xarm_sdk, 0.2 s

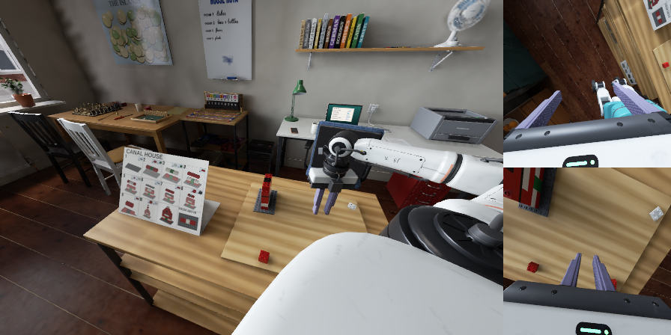R 212 -545 144, 1 -1 -100, -79 -62 0, 29. L 358 257 494, 0 0 -100, 0 -100 0, 128. Base. Head -49 33. Camera 128 -68 596, 55 -64 -55, -76 -65 0
right.set_servo_cartesian([212.3, -545.0, 143.5, -180.0, -0.5, -51.8])
right.set_gripper_position(190)
left.set_servo_cartesian([358.5, 256.8, 494.2, 180.0, 0.0, 0.1])
left.set_gripper_position(850)
base.move(0.0, 0.0, 0.0)
head.move(-49.3, 33.1)

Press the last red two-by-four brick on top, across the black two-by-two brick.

right.set_servo_cartesian([160.6, -535.4, 125.5, -180.0, 0.0, -50.3])
left.set_servo_cartesian([358.5, 256.9, 493.7, 180.0, 0.0, 0.1])
base.move(-0.1, 0.0, 0.0)
head.move(-49.2, 33.1)
